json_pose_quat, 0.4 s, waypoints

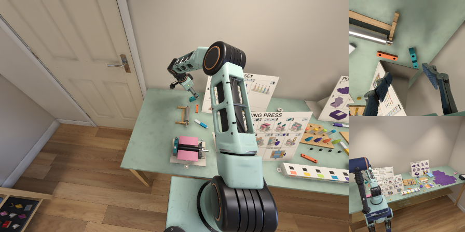R 686 87 118, 27 -41 -87, 82 57 -1, 85. Base. Head 6 53. Camera -6 143 755, 60 6 -80, 11 -99 0
{"arm": {"position": [0.686, 0.087, 0.118], "rotation": [0.225, 0.447, 0.857, -0.125], "gripper": 0.085}, "base": [0.000, 0.000, 0.000], "head": [0.106, 0.926]}

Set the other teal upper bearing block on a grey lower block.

{"arm": {"position": [0.716, 0.083, 0.086], "rotation": [0.231, 0.443, 0.858, -0.119]}}
